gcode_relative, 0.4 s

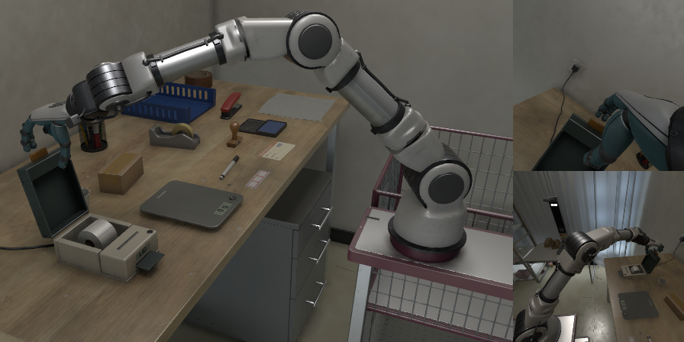R 641 -844 1109, -1 -31 -95, 0 -95 31, 67, tips 14 6 124, 23 87 126, 6 88 126, -10 41 66. Camera 1393 -61 1579, -82 -35 -45, -39 92 1

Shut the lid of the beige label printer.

G91 G1 X-2.0 Y-0.4 Z-32.0 A-0.3 B-0.2 C-0.1 S67.3
